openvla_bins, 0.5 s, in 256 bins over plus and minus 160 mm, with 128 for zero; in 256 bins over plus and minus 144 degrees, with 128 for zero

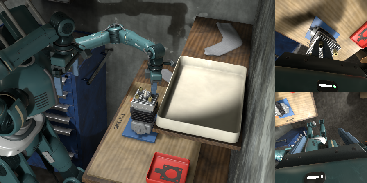R -230 -33 1229, -3 80 60, -29 57 -77, 110. L 74 -5 1722, -3 81 59, 9 59 -80, 13. Base. Camera 1240, 3 -80 -60

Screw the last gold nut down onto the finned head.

128 128 128 128 128 128 255 128 128 129 127 152 146 65 128 128 128
